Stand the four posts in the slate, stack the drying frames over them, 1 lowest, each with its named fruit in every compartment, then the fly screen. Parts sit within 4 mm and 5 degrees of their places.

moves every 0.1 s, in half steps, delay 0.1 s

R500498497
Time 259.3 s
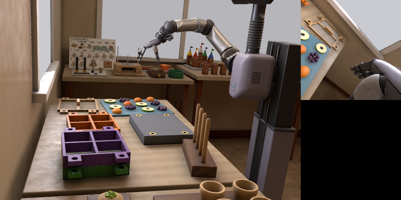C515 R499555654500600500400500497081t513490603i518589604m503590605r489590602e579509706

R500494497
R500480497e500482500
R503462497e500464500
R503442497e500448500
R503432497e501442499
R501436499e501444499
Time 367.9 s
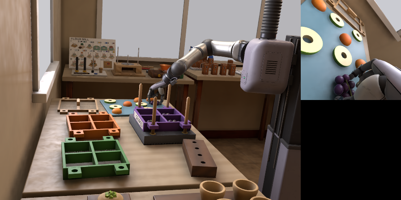C515 R511602623500600500403500524025t513513604i512565605m505536558r492534552e579535675

R500476492500498500500
R499460482500494500500
R497448462500486500500
R491438435500474500500e476486486
R490434409501464501500e463482474
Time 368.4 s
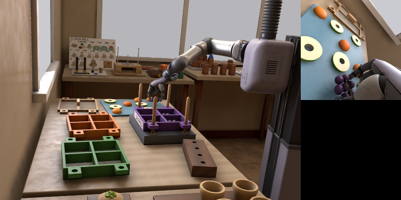C515 R510593617500600499401500515025t513513604i513565605m505536557r492534551e577532674

R487432392500458500500m500501499r500501499
R488432381500454500500
R487430376500452500500
R485430375500452500500
R487430376500452500500e446472441
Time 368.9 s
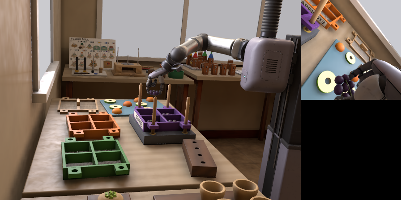C515 R507581595500600500401500486026t513513604i513565605m505537556r492535550e566526665

R487430376500452500500
R487430376500452500500
R485432375499452501500
R487440376499452501500e454480420
R488462378499452501500e455492416
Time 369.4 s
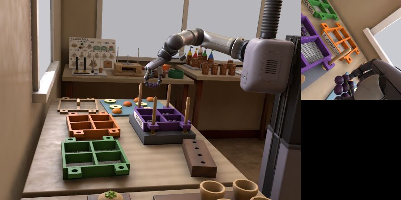C515 R504566568500600500413500451026t513513604i513565605m505537556r492535550e556520650

R488492381500454500500e458510416
R488530389500458500500e461524416
R490566401500462500500e465542421
R492586418499468501500e474550437
R494594437499476501500e482552451
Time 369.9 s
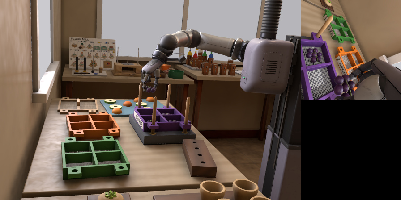C515 R501573549501600500429501430026t513513604i513565605m505537556r492535550e548525634

R497582459499484501500e487546463
R500560476e494532479
R502536490e498520491
R502516496e499514499
Re500508500
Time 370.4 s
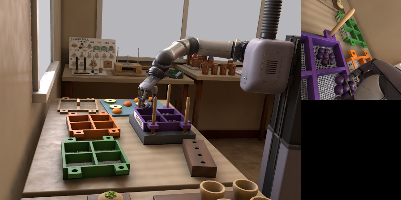C515 R501585543500600500434500425026t513513604i513565605m505537556r492535550e546532629

R501500499
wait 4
R503498500
R504498502
hold
hold
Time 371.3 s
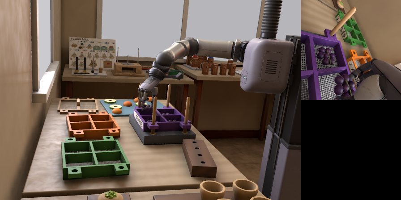C515 R501586543500600500434500425026t513513604i513565605m505537556r492535550e546532629

hold
R500506500
R500512500t502505500
R501524499
R501534499500498500500
R503538497
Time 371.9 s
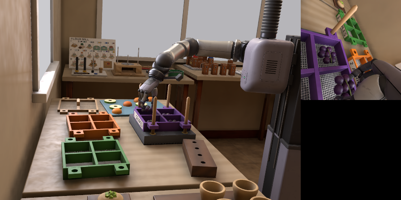C515 R501588544500600500434500425026t514513605i513565605m505537556r492535550e546533629

R501538499
R501528499t499505499
R501520499t499503500i500497500
Rt500501500i500499500
Rt501499500i500501500
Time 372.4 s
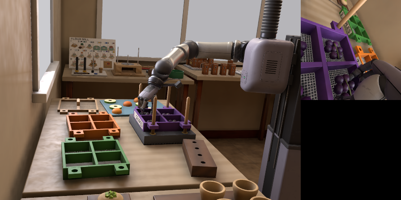C515 R501595544500600500435500424026t513513605i513566606m505537556r492535550e546536628

Rt501498500i500502500
Rt500497500i500503500
Rt500497500i500503500
Rm500500501r500500501
Rt499498500m500499503r500499503
Rt499499500m500500504r500499504
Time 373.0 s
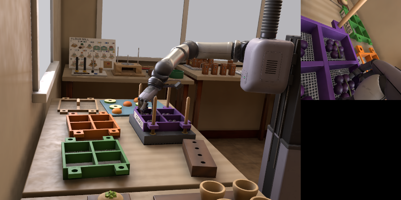C515 R501595544500600500435500424032t514509605i513569606m505537557r492535551e546536628

Rm500500504r500499504
Rm500500503
hold
Rm500500501
Rm500500501
hold
R501496499
R501490499
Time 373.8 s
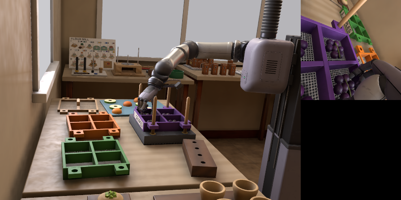C515 R501595544500600500435500424032t513508605i513570606m505537562r492534555e546536628

R501476499
R501458499
R501440499e500476506
R501426499e502470509
R503428500e500472503
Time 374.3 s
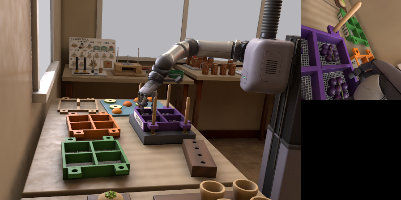C515 R501586544500600500434500424032t513508605i513570606m505537562r492534555e546532629

R501438499
R501458499
R501476499
hold
hold
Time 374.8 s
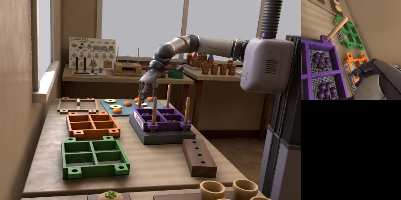C515 R501578544500600500435500424032t513508605i513570606m505537562r492534555e547528630

hold
B501500501
B509499510
B522497527
B538495545
B549494558
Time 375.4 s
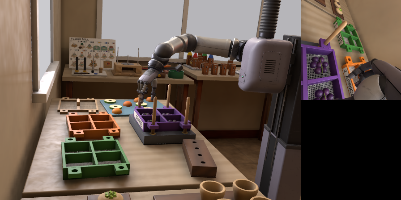C515 R497577536499600500440499420032t513508605i513570606m505537562r492534555e535528625

B554494564
B552494562
B544495553
B531496537
B514498518
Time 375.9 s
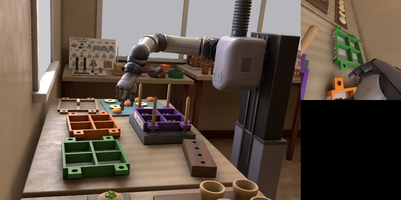C515 R481578513501600500457500410032t513508605i513570606m505537562r492534555e503528608

hold
hold
hold
hold
hold
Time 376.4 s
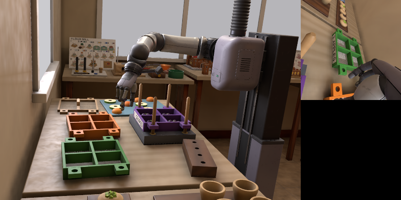C515 R482578512500600500457500410032t513508605i513570606m505537562r492534555e503528608

hold
hold
hold
Rt499499500i500503500m500500503
Rt499493501i502509501m499503517
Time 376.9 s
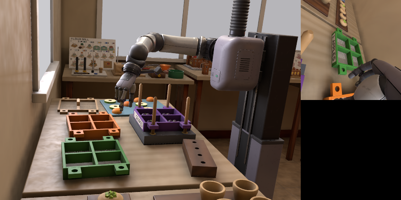C515 R481578512500600500457500410033t513508605i513571606m505536564r492534555e503528608

Rt500486500i505515500m499521535
Rt500484499i506515499m500542538
Rt500488498i502510498m501549525
Ri503505498m501531508
Rm501517500
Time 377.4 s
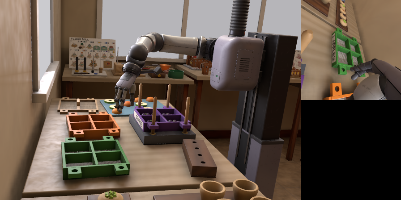C515 R481578512500600500457500410081t512491604i518588605m505583606r492534555e503528608

hold
R500500500
R491500505
R477504510t500507501i500498500m500496500
R451508523t500516501i500490500m500488500
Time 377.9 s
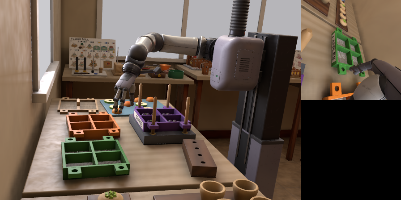C515 R480578513500600500457500410081t512491604i520585606m505589605r492534555e503528608

R425516534500502500500t500515501m500488500
R405524544t500512500i500493499m500488500e497526511
R393534549t500512500i500492499m500488500e498538504
R393542549501502501500t500506500i500489500m500488500
R400546545t500506500i500490500m500495500
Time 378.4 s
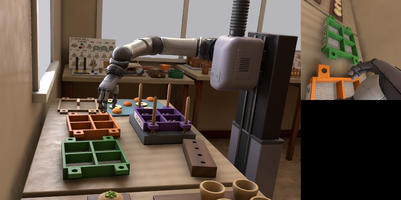C515 R459585522500600500456500410043t513512605i520568606m505567605r492534555e502534610

R422540536i500495500m500495500
R444530525499502501500i500500499m500499500
R470518514t500505499i500499499m500497499r500500498
Rt500501500i500499500m500499500r500500501
Rt500504499i500496500m500497499r500500499
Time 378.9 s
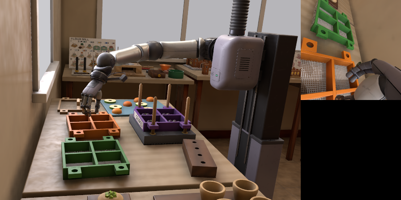C515 R450590527500600499455500411036t512516604i519564605m505564605r492534554e503538608

Rt500498500i500500501m500500501r500500501
hold
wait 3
R503496497
hold
hold
